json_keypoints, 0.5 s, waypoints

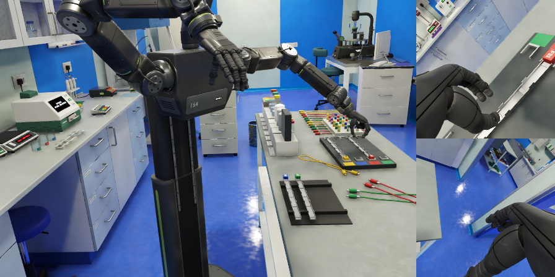R 506 -273 483, 0 0 -100, 100 0 0, 81, tips 13 -10 103, 18 89 104, 3 90 105, -11 90 102, -24 88 86. L 373 664 87, 1 -1 -100, -83 -56 0, 25, tips 13 -23 104, 20 -60 105, 5 -61 105, -8 -34 54, -18 -33 49. Base. Camera 1050 -807 614, -72 62 -32, 67 74 -6
{"right": {"points": [506.4, -272.5, 603.1, 456.0, -272.5, 483.1, 556.6, -272.6, 483.0], "thumb": [12.5, -10.4, 103.3], "index": [17.7, 89.0, 104.3], "middle": [3.3, 89.6, 105.3], "ring": [-10.5, 89.9, 102.2], "little": [-23.7, 87.8, 85.8]}, "left": {"points": [371.4, 666.0, 206.9, 354.0, 651.6, 87.0, 391.2, 676.9, 87.0], "thumb": [13.0, -22.6, 103.7], "index": [19.9, -59.5, 105.4], "middle": [5.3, -60.8, 104.8], "ring": [-7.9, -33.7, 54.4], "little": [-17.6, -33.0, 48.9]}, "base": [0.0, 0.0, 0.000]}

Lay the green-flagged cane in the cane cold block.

{"right": {"points": [507.2, -272.5, 602.7, 456.9, -272.5, 482.7, 557.5, -272.6, 482.7]}, "left": {"points": [388.8, 547.2, 219.1, 365.5, 547.0, 98.9, 413.9, 543.0, 99.4], "thumb": [12.3, -18.4, 104.1], "index": [19.9, -60.0, 105.1], "middle": [5.3, -60.4, 104.7], "ring": [-8.0, -33.9, 55.7], "little": [-17.8, -33.1, 50.1]}}
